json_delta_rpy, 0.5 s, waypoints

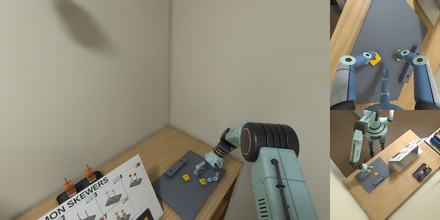R 549 -112 66, -4 50 -86, 83 49 25, 50, tips 0 -33 146, 28 17 146, -28 17 146. Base. Camera 57 190 738, 87 -19 -47, -21 -98 0

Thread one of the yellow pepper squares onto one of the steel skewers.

{"arm": {"position": {"x": -2.4, "y": -4.3, "z": -8.5}, "rotation": {"roll": 0.0, "pitch": 0.3, "yaw": 1.3}, "grip": 0.34, "thumb": {"thumb_x": 0.0, "thumb_y": 0.1, "thumb_z": 0.0}, "index": {"index_x": -0.5, "index_y": -0.5, "index_z": 0.1}, "middle": {"middle_x": 0.2, "middle_y": -0.2, "middle_z": -0.1}}}
